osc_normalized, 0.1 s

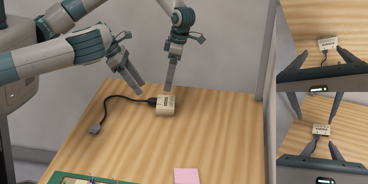R 491 243 95, 57 15 -81, 25 -97 -1, 60. L 583 315 112, -15 -3 -99, 25 -97 -1, 128. Camera 1083 -1205 912, -34 81 -47, 92 39 1

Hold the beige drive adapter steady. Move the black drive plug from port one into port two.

[0.008, 0.034, -0.037, 0.014, -0.040, 0.013, 0.06, 0.016, -0.032, -0.050, -0.002, 0.016, 0.013, -1.00]
